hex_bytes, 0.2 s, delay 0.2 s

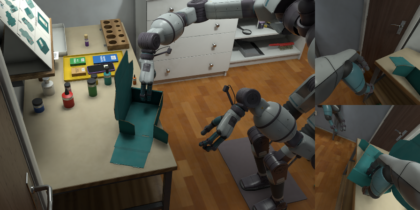R -19 1052 1292, 0 100 0, -18 0 -98, 34, tips 21 31 153, 30 85 154, 6 86 154. L 226 1066 1018, -66 75 8, 13 0 99, 50, tips 21 -22 153, 29 -93 155, 6 -93 155. Base. Camera 1913, 2 66 76, 100 -2 0

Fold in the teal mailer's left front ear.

800800800800800800CB580080D8008007E48008007EC800800800800800800800943800800800800800800800800800800800800
